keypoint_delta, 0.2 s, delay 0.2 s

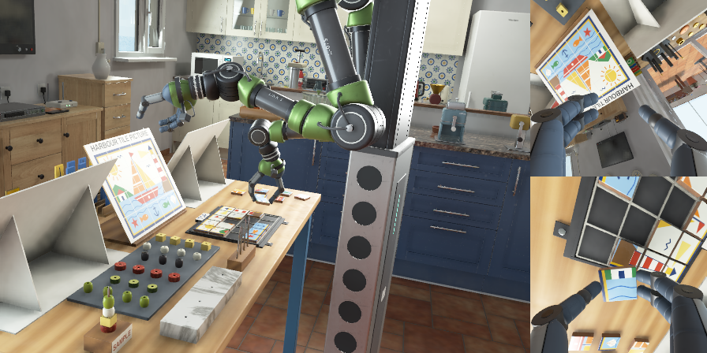R 38 523 1659, -18 98 2, -97 -18 -19, 45, tips 0 -31 145, 12 31 147, -12 31 146. L -275 222 1302, -67 66 35, -71 -42 -57, 53, tips 0 36 145, 12 -35 147, -12 -34 146. Base. Camera 588, 2 26 97, 100 -9 0

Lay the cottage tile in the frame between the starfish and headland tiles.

R462498410487494447538508538t500503499i500497500m500498500 L501500500497497497503501502t500500500i500499499m500500500 B500500500
